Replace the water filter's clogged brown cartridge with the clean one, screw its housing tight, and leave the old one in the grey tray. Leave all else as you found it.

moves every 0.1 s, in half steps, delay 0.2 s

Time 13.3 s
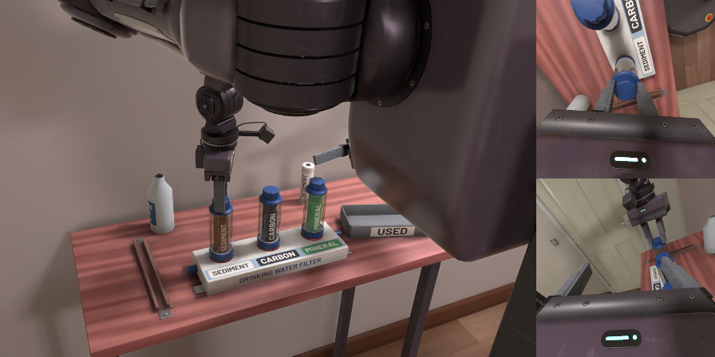C529 R539612469417507444450537578110e643554458 L484634459500600500509500400032e458526401

L500498497499394502500
L500498497499394502500
L500498497499396502500
L500498497498396499500
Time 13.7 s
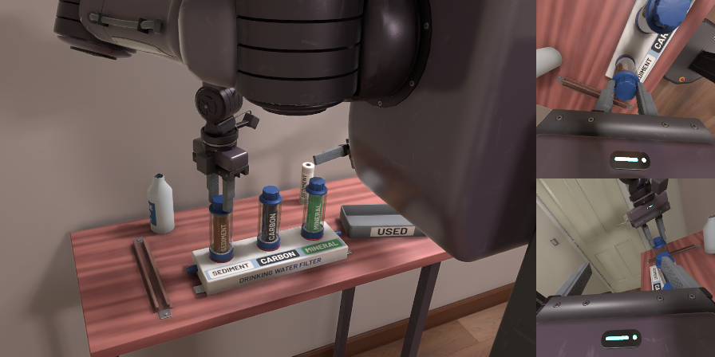C529 R539612469417507444450537578110e643554458 L484634460500600500578500437032e456532399

L500498497498394499500
L500498497498394499500
L500498497498394499500e506518502
L501498498498394499500
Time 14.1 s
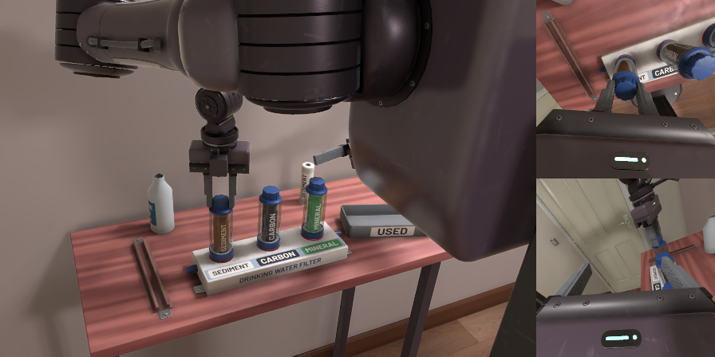C529 R539612469417507444450537578110e643554458 L484634460500600500599500512032e455537397

L501498498498394499500
L501498498498394499500e507504507
L500498497498394499500e506496509
L500498497498394499500e504496505
